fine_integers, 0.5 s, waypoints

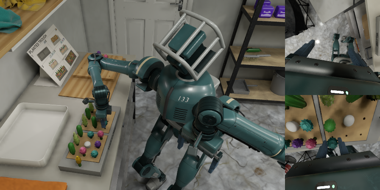R 323 -261 91, 0 0 -100, -71 -70 0, 34. L 320 260 352, 0 0 -100, 0 -100 0, 110. Base. Camera 727 416 960, -54 -53 -66, -71 70 2
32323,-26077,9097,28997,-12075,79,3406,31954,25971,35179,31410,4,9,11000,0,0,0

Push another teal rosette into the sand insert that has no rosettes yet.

32286,-26069,6788,29003,-12089,91,21,31958,25945,35213,31412,4,11,11000,7,-2,-1
